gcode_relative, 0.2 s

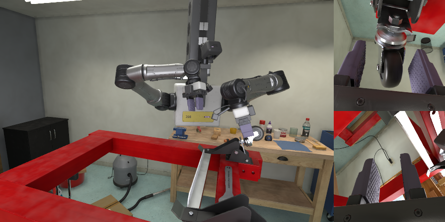R 474 -105 1466, 33 7 -94, 68 68 29, 30. L 575 83 1393, 14 36 -92, -93 36 0, 60. Base. Camera 1257 -275 1607, -98 6 -20, 5 100 3

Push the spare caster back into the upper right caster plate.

T2 G91 G1 X-5.8 Y-7.7 Z34.8 A-0.4 B-1.2 C-0.2 S59.7
